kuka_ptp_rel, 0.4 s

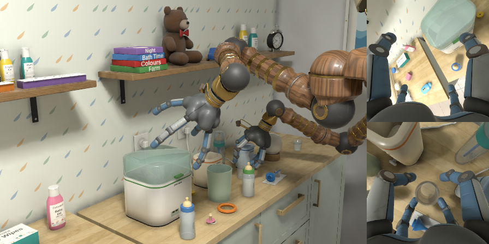R joints 31 46 -74 119 41 -95 159, 637 53 933, 34 34 -88, 2 -94 -35, 88, tips 0 -54 179, 53 0 179, 0 54 178, -54 0 179. L joints -5 109 76 145 -73 -103 -32, 394 614 1204, 65 27 -71, 32 -95 -7, 195, tips 0 110 179, 110 0 179, 0 -110 179, -110 0 179. Torso joints 316. Base. Camera -605 1354 1561, 77 -59 -24, -61 -79 -2

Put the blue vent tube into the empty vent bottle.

R: PTP_REL {A1 -0.83, A2 1.38, A3 1.66, A4 0.99, A5 1.62, A6 -1.73, A7 1.04}
L: PTP_REL {A1 -0.02, A2 0.03, A3 -0.08, A4 -0.02, A5 -0.07, A6 -0.01, A7 0.04}
L: GRIP(167.3)
L: SET_thumb({thumb_x 0.0, thumb_y -12.6, thumb_z 0.2})
L: SET_index({index_x -16.4, index_y 0.0, index_z 0.4})
L: SET_middle({middle_x 0.0, middle_y 16.4, middle_z 0.4})
L: SET_ring({ring_x 16.4, ring_y 0.0, ring_z 0.4})
